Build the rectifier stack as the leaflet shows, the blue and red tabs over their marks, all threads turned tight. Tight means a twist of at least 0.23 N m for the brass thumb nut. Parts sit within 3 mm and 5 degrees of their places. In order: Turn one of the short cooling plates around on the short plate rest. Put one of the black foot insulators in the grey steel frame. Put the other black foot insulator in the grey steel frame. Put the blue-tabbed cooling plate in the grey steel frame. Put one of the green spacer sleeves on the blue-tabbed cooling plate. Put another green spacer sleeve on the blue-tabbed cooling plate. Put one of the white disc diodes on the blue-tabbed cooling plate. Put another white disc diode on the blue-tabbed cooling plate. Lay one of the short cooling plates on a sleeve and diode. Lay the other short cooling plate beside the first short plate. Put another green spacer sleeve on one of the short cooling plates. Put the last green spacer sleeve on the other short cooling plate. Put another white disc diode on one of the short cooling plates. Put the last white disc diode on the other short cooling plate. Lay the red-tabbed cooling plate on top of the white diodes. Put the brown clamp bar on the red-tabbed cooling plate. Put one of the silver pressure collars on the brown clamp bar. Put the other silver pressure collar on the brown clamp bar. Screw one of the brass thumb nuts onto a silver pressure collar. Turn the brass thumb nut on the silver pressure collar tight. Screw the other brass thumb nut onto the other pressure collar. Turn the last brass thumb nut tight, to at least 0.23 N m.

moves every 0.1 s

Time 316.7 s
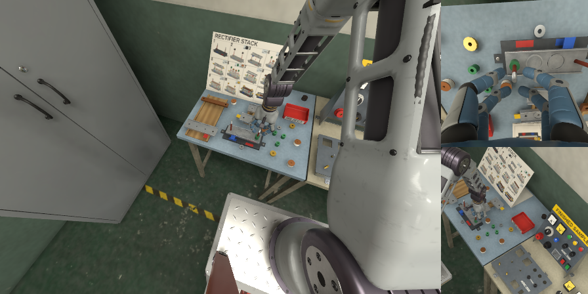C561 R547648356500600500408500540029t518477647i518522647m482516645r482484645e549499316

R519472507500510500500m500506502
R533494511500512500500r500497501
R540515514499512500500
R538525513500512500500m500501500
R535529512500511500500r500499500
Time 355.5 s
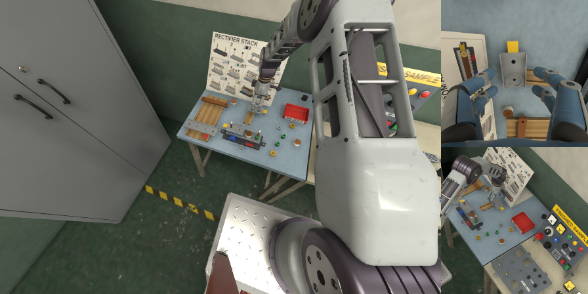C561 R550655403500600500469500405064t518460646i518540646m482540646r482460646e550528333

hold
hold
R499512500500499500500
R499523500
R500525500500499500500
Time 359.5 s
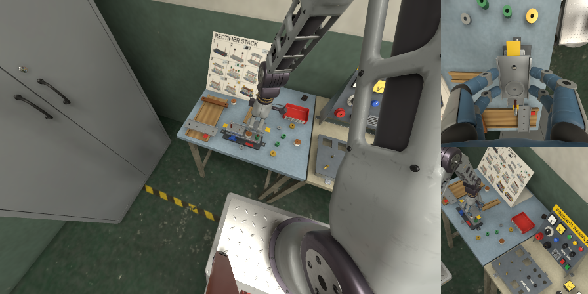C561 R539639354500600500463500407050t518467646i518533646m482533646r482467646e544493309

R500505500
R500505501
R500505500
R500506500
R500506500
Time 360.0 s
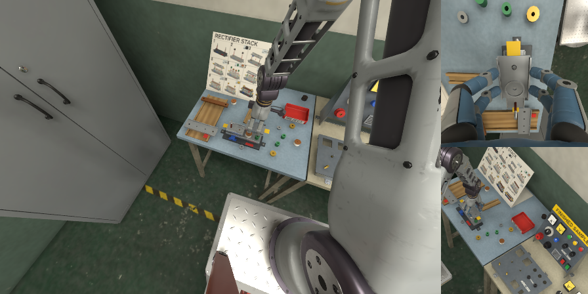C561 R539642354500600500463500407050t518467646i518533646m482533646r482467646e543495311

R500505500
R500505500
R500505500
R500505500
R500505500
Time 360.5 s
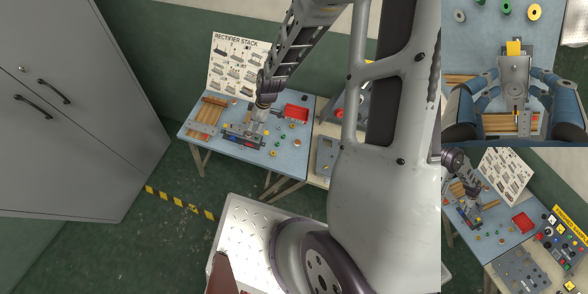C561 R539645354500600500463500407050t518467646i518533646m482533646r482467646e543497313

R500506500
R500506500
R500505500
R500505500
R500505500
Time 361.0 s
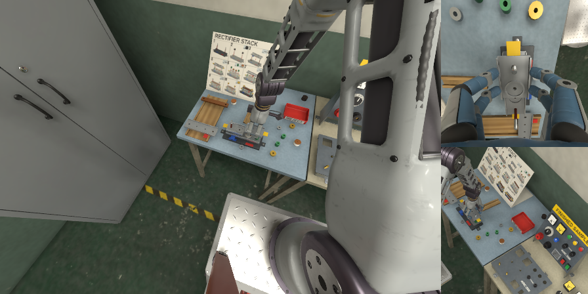C561 R539648354500600500463500407050t518467646i518533646m482533646r482467646e543499315

R500505500
R500505500
R500506500
R500506500
R500505499
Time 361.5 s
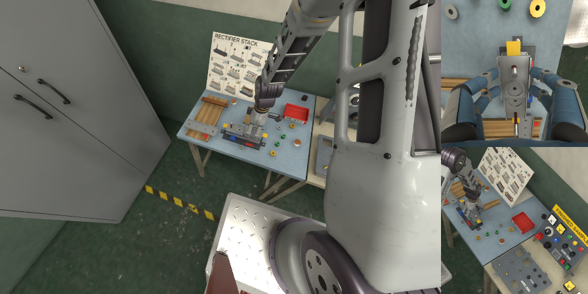C561 R539651354500600500463500407050t518467646i518533646m482533646r482467646e543501317

R500505499
R500505500
R500506501
R500505500
R500505500
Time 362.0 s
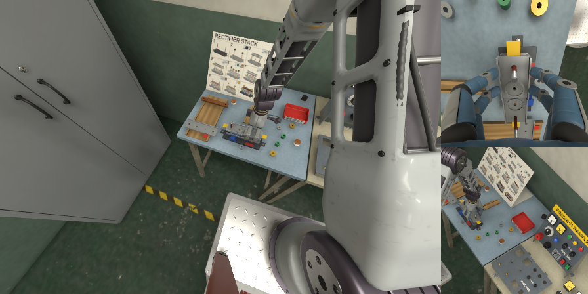C561 R539653354500600500463500407050t518467646i518533646m482533646r482467646e543503319

R500505500
R500506500
R500504500
R500500500
hold
hold
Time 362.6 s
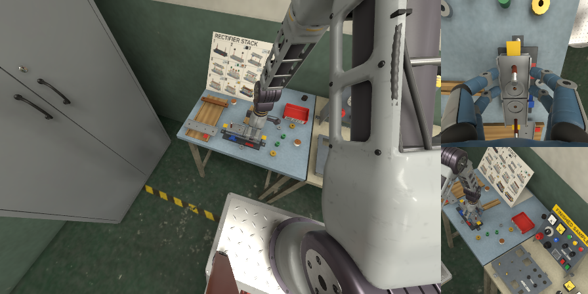C561 R539655354500600500463500407052t518466646i518534646m482534646r482466646e543504320

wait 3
Rt500516496i500477494m500477494r500523494
Rt500507499i500489498m500489498r500511498
Rt500499500i500500501m500500501r500500501
Ri500501500m500501500r500499500
R500500500
Rt500499500i500500499m500500499r500500499
R500500500500499500500t500498500i500501500m500501500r500499500
R500497500t500495500i500505500m500505500r500495500
R500484500i500506500m500505500r500495500
R500471500500501500500i500504500m500504500r500496500
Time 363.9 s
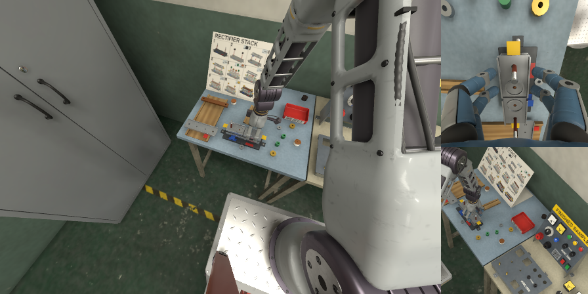C561 R539652354500600500464500407062t518461646i518538646m482538646r482461646e543502318

R500464500
R500466500
R500478500
hold
hold
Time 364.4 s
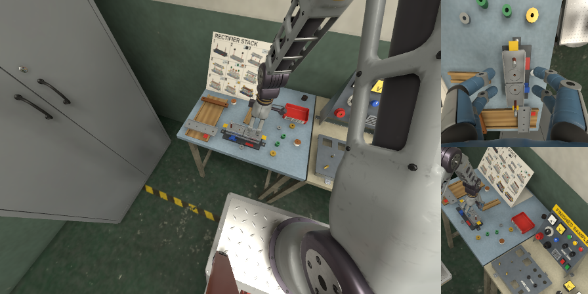C561 R539639354500600500463500407064t518460646i518540646m482540646r482460646e544493310

R511497498500503500500t500502500i500498500m500498500r500502500
R524494496500506500500t500505500i500495500m500495500r500505500
R534494494500508500500t500509500i500491500m500491500r500509500
R537498493500510500500t500511500i500489500m500489500r500511500
R538505493500512500500t500511500i500488500m500488500r500512500
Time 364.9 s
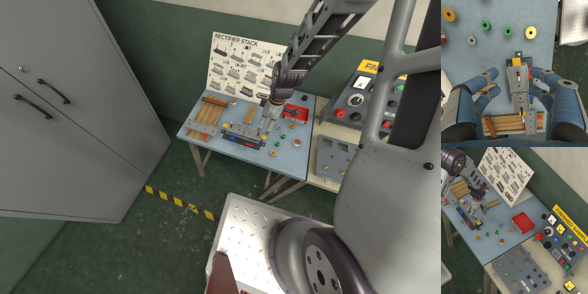C561 R552638352500600500453500412049t518468646i518533646m482533646r482467646e552491308

R536511493500512500500t500501500i500499500m500499500r500501500
R531519494500512500500t500505499i500492499m500492499r500508499
R525525495500512500500t500501500i500499500m500499500r500501500
R518529497500510500500t500504500i500496500m500496500r500504500
R511529498500508499500t500503501i500497501m500497501r500503501
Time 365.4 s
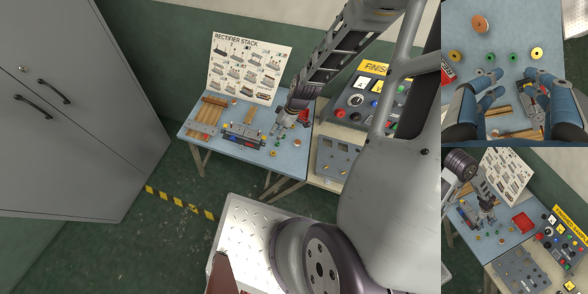C561 R567648349499600500435499424035t518475646i518525646m482525646r482474646e562498314

R506526499500506499500t500505499i500491498m500492498r500508498
R502521500500504500500t500500501i500499500m500500501r500500501
R501511500501503500500t500502500i500497500m500498500r500502500
Rt500500501i500503501m500502501r500498501
R500500499500500500500
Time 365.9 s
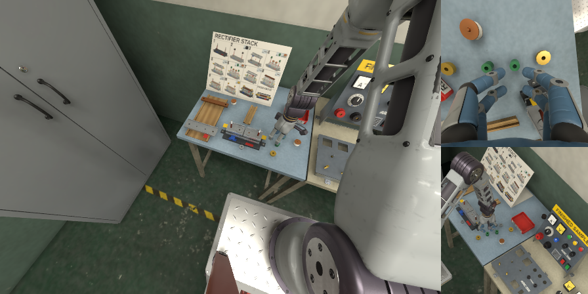C561 R568657349500600500430500429027t518478647i518521646m482522646r482478646e564504319

hold
hold
R499511500
R499522500
R499524500
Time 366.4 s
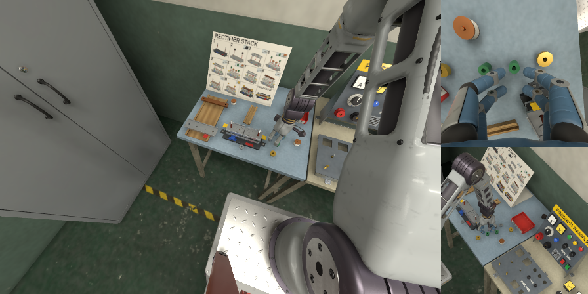C561 R568661349500600500430500428029t518478647i518523646m482522646r482478646e564508321

R500516500
R500508500
hold
R500500500
hold
Rt500503500i500499500m500499500r500501500
Rt500506500i500495500m500495500r500505500
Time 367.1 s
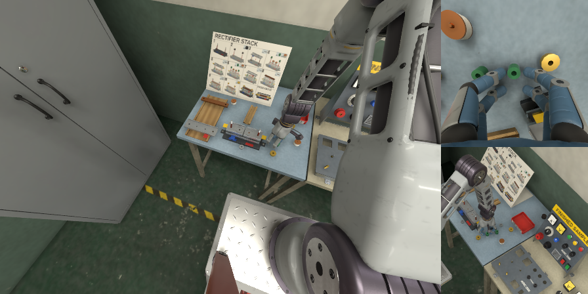C561 R568666349500600500430500428028t518478647i518523646m482522646r482478646e565512324

Ri500492500
Rt500506500i500495500r500505500
Rt500504500i500495500m500495500r500505500
Rt500501499i500501500m500495500r500505500
Rt500504498i500495498m500497499r500503499
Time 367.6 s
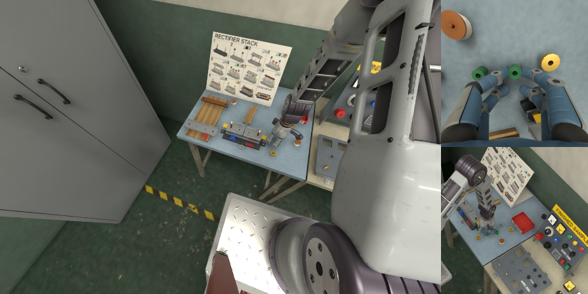C561 R568666349500600500430500428018t518484647i518518647m482515647r482485647e565512324

Rt500508497i500489496m500493497r500508497
Rt500512495i500482493m500488494r500512494
Rt500512495i500482493m500488494r500512494
R500498500t500512495i500481493m500491496r500509496
R500489500m500494498r500506498
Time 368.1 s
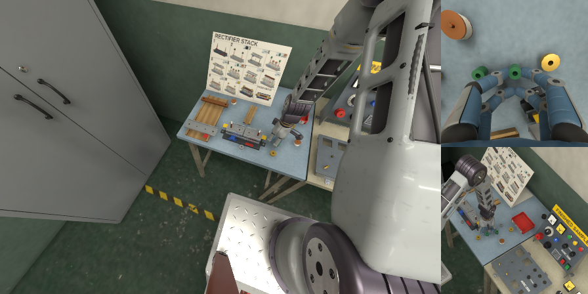C561 R568665349500600500430500428015t518486646i518517646m482506642r482494642e565511324

R499478501
R495465502i500482493
R491457503500503500500
R485456505500518500500
R481462507500535500500
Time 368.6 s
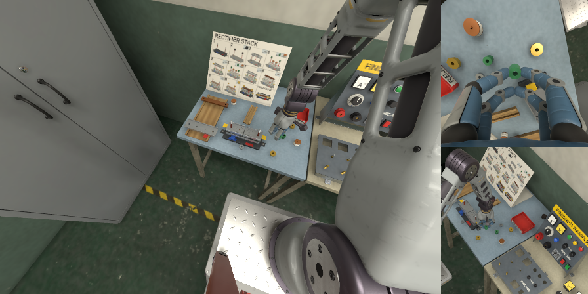C561 R565647350500600501423500436015t518486646i518517646m482506643r482494643e560498314

R477470508499545500500
R475477508499549500500
R473483510500549500500
R472487510500546501500
R477496508500536501500
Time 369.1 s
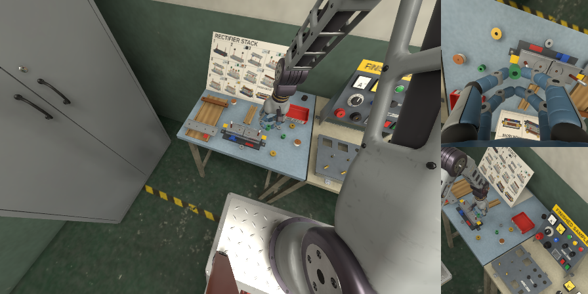C561 R551636355500600500401500515015t518486646i518517646m482506643r482494643e551491308

R484503506500524500500
R492505503500512500500
R497502501
R500500500500501501500
hold
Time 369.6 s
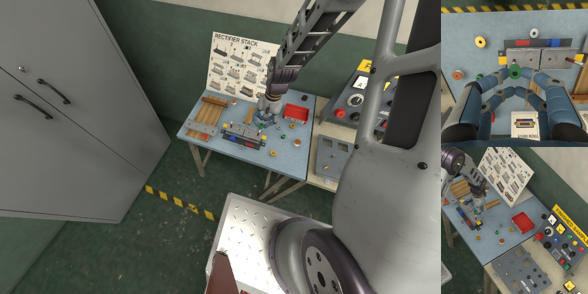C561 R547637356500600500407500537015t518486646i518517646m482506643r482494643e548492309

hold
hold
R501502499
R501505499
R501506499
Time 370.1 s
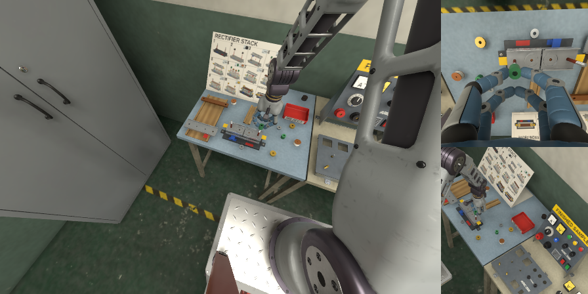C561 R547638356500600500407500537015t518486646i518517646m482506643r482494643e549493310

R500506499
R500505499
R500506500
R500506500
R500506500
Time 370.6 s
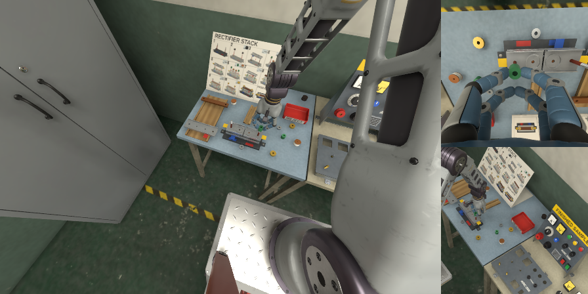C561 R547641356500600500407500537015t518486646i518517646m482506643r482494643e549494311

R500505500
R500505500
R500505500
R500506500
R500506500
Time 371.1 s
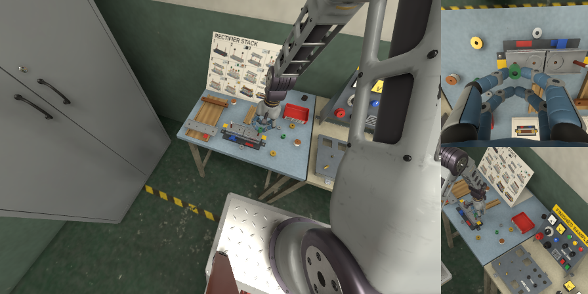C561 R547644356500600500407500537015t518486646i518517646m482506643r482494643e549496313

R500506500
R500505500
R500506500
R500506500
R500506501
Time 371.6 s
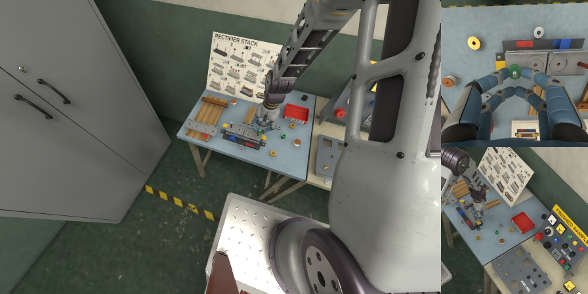C561 R547647356500600500407500537015t518486646i518517646m482506643r482494643e549499315

R500505500
R500505500
R500505500
R500506500
R500506500
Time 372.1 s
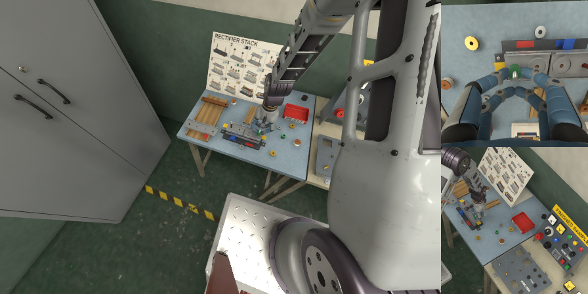C561 R547650356500600500407500537015t518486646i518517646m482506643r482494643e549501317

R500506500
R500505500
R500505500
R500506500t500511496i500481492
R500506500
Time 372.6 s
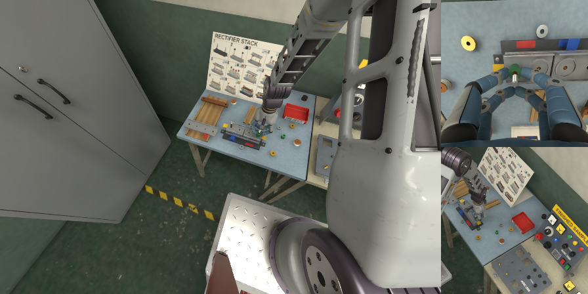C561 R547653356500600500407500537015t518485646i518516646m482506643r482494643e549503319

R500504500
R500500500
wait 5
R500500500t500510497i500485495m500496498r500504498
Rt500504499i500494498m500498499r500502499
Rt500499500i500501500m500501500r500499500
hold
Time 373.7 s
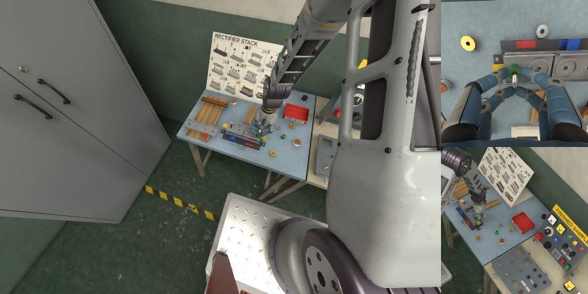C561 R547653356500600500407500537018t518484647i518518646m482507643r482493643e549503319

R500500500500499500500m500501500r500499500
R500497500t500499500i500501500m500501500r500499500
R500484500t500497500i500502500m500503500r500497500
R501469500501499500500t500493499i500506499m500509501r500491501
R507460501500495500500t500495500i500506500m500511503r500489503
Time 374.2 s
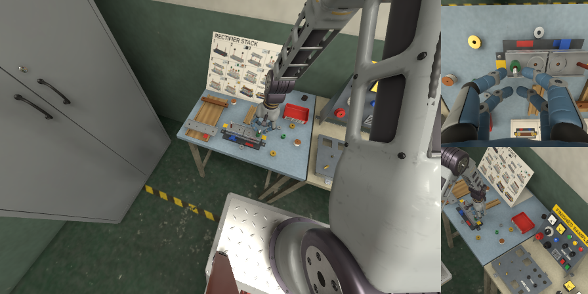C561 R548644356500600501406500535026t518479647i518521646m482512643r482488644e549498315

R515464502500491500500t500497500i500504500m500510503r500489503
R528487505500489500500i500500501m500507502
R538513506500487499500m500504501r500496501
R545528508499486499500m500503501r500497501
R544529507500487500500
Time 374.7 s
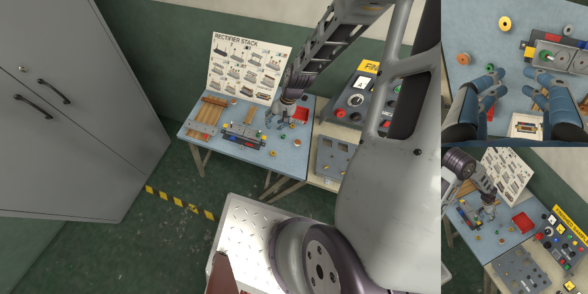C561 R565645359500600500401500513030t518477647i518523647m482521646r482478646e558497314

R542528507500488500500
R538525506500490499500
R530521505500492499500
R521517503500495500500
R511510501
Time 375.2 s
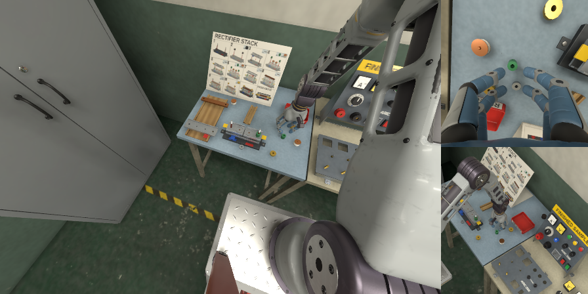C561 R581656361500600499400500499029t518477647i518523647m482522647r482478647e571508320

hold
R500500500
hold
R500502500
R500512501
R500521501
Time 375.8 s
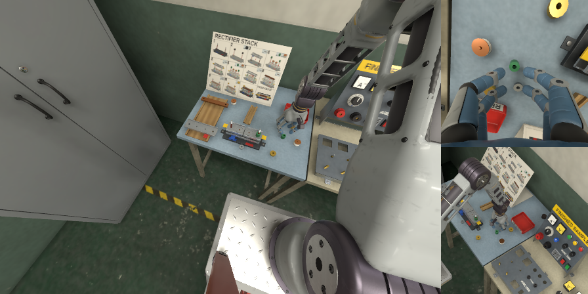C561 R581658362500600500400500499029t518477647i518523647m482522647r482478647e572511322

R499522500
R499516500
R500509500
hold
hold
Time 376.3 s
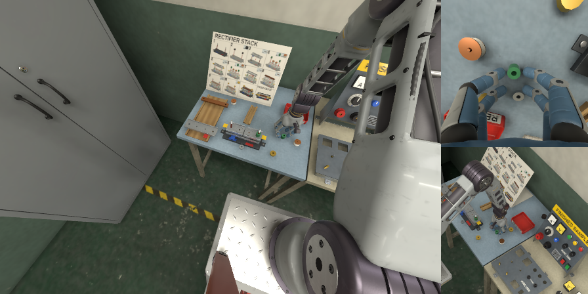C561 R581666362500600500400500499029t518477647i518523647m482522647r482478647e573516325

hold
Rt500503500i500498500m500498500r500502500
Rt500506500i500494500m500495500r500505500
hold
Rt500506500i500494500m500495500r500505500
Rt500505500i500494500m500495500r500506500
Rt500503499i500495499m500496499r500504499
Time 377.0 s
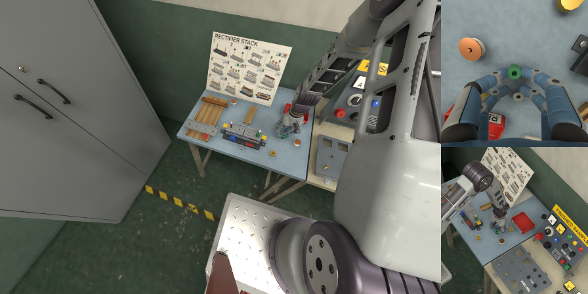C561 R581666362500600500400500499018t518484647i518517647m482516647r482484647e573516325

Rt500507496i500489495m500491496r500509496
Rt500511494i500483492m500486493r500513493
R500499500t500511495
R499489501
R497477501501502500500t500511496
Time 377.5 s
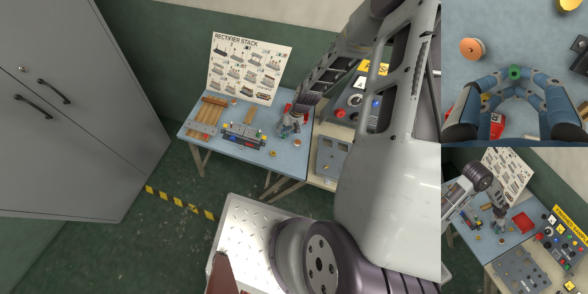C561 R581664362500600500400500499015t518484646i518516646m482506642r482494642e572515324

R491466501501504500500m500495499r500505499
R483461501500505500500
R472461503499506500500
R463467504499507500500
R455475505500508500500
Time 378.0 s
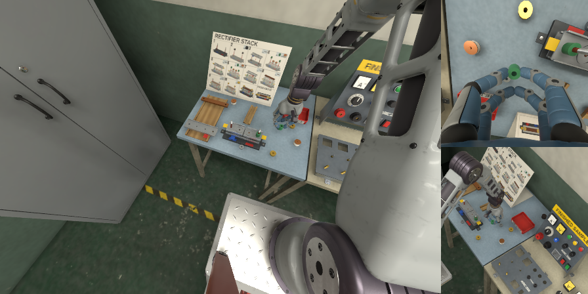C561 R570645363500600500400500509015t518484646i518515646m482506643r482494643e563501316

R451482505500508500500
R449487506500508500500
R449489506500508501500
R449489506500508501500
R449490505500508500500
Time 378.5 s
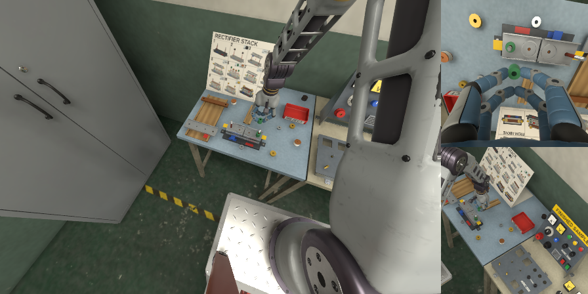C561 R543638366500600500403500524015t518484646i518515646m482506643r482494643e546496313

R449491505500508500500
R450492505500507501500
R455494506500506501500
R461499504500505501500
R472504503
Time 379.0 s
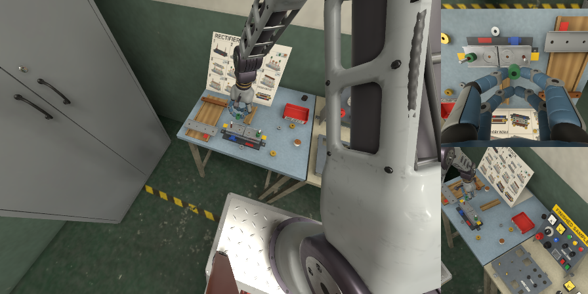C561 R519634368500600500406500535015t518484646i518515646m482506643r482494643e532497312

R483508502500502500500
R492506501
hold
hold
hold
R500501500
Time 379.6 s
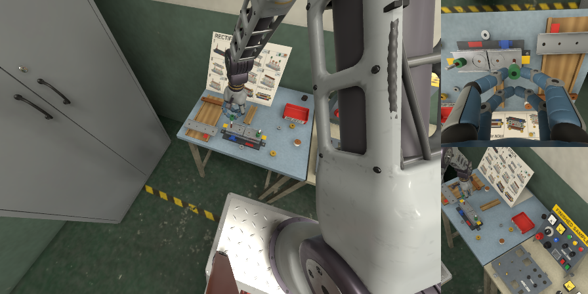C561 R514637369501600500407500537015t518484646i518515646m482506643r482494643e529499313

R500504500
R500506500
R501506500
R500505500
R500505500
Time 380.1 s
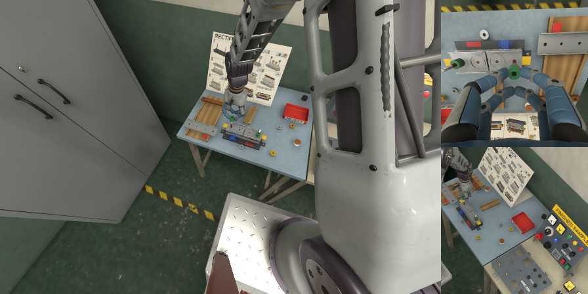C561 R514639369501600500407500537015t518484646i518515646m482506643r482494643e529501314

R500506500
R500506500
R500505500
R500505500
R500506500
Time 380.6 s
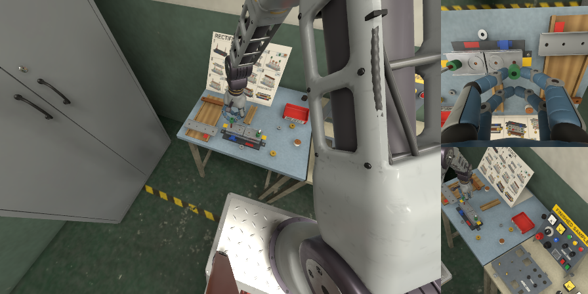C561 R514642369501600500407500537015t518484646i518515646m482506643r482494643e529502316

R500506500
R500506500
R500505500
R500505500
R500505500
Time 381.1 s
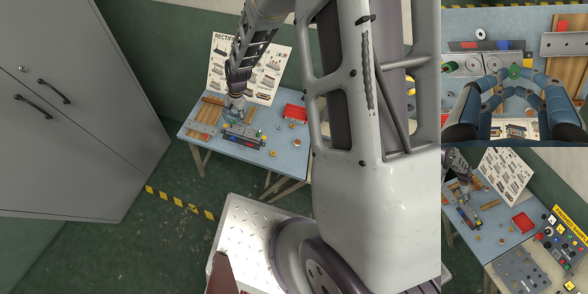C561 R514645369501600500407500537015t518484646i518515646m482506643r482494643e528504317

R500506500
R500506500
R500506500
R500506500
R500505500
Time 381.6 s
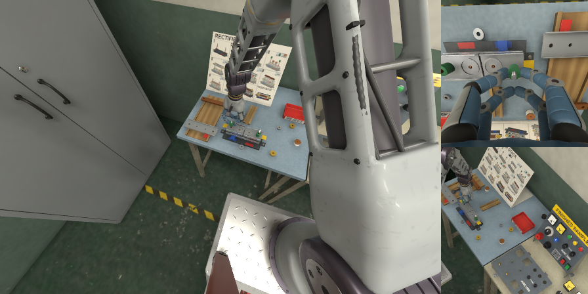C561 R514648368501600500407500537015t518484646i518515646m482506643r482494643e528506319

R500505500
R500506500
R500506500
R500506500
R500505500
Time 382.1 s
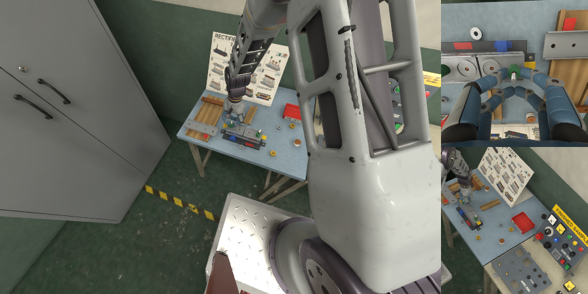C561 R514651368501600500407500537015t518484646i518515646m482506643r482494643e527508320

R500505500
R500505500
R500505500
R500503500
R500500500
hold
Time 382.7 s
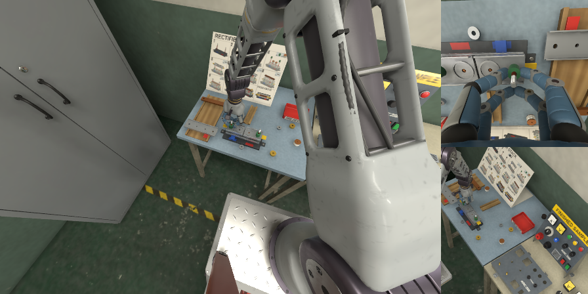C561 R514653369500600500407500537015t518484646i518515646m482506643r482494643e527510321

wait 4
Rt500509497i500489496m500496498r500504498
Rt500503499i500496499m500499499r500501499
Rt500499500i500501500m500501500r500499500
R500500500
R500500500500499500500t500499500m500501500r500499500
R500499502t500499500i500501500m500501500r500499500
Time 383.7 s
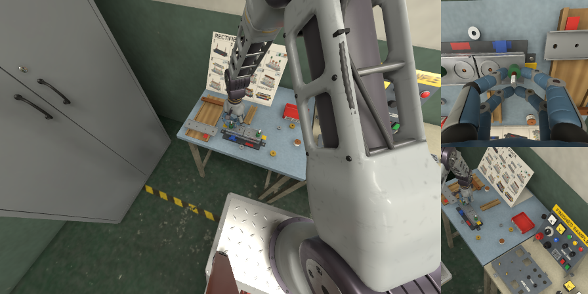C561 R514653369501600500407500537019t518483646i518517646m482507643r482492643e527510321

R501491511t500497500i500503500m500503500r500497500
R503485522500499500500t500494500i500506500m500509502r500491502
R504488536500498500500i500505500m500512502r500489502
R505498545500497500500t500497500i500503500m500511503r500490503
R505505550500496500500m500508502r500493502
